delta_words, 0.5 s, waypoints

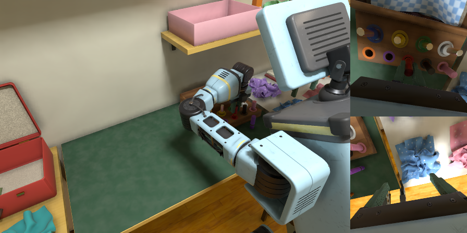R 550 594 879, 0 100 1, 90 0 43, 107. L 245 673 867, -3 100 8, 90 -1 44, 19. Base. Camera 762, -4 63 78, 100 7 0

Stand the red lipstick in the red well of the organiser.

R tipaway 0 L down 13 tipaway 0 close 6 B500501500
